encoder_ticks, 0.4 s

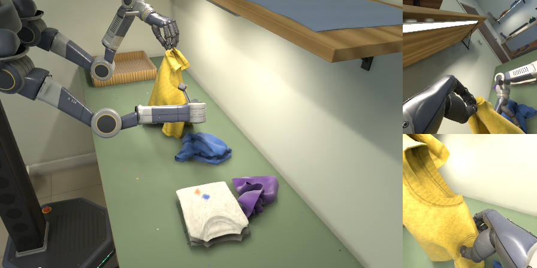R joints 15 59 -29 28 88 -82 -25, 612 -70 899, -47 67 -58, 82 58 0, 41, tips 15 18 124, 21 77 126, 5 70 126, -13 69 121, -28 70 109. L joints -12 62 4 84 37 -91 -24, 589 -28 1159, 27 -38 -88, -52 71 -47, 0, tips 16 -33 124, 21 -47 124, 6 -46 125, -12 -48 122, -27 -49 109. Torso joints 567. Base. Camera 353 -1200 1563, 25 79 -56, 96 -29 1
2215,2723,1713,2369,3052,1116,1760,41,15,18,124,21,77,126,5,70,126,-13,69,121,-28,70,109,1909,2757,2090,3004,2466,1016,1770,0,16,-33,124,21,-47,124,6,-46,125,-12,-48,122,-27,-49,109,567,0,0,2048

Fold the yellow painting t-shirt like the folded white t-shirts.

2215,2723,1713,2369,3051,1116,1760,24,15,26,124,21,67,126,4,61,126,-13,61,121,-28,62,109,1909,2757,2090,3004,2466,1016,1770,0,20,-67,108,19,-28,115,5,-38,120,-12,-47,122,-27,-49,109,567,0,0,2048
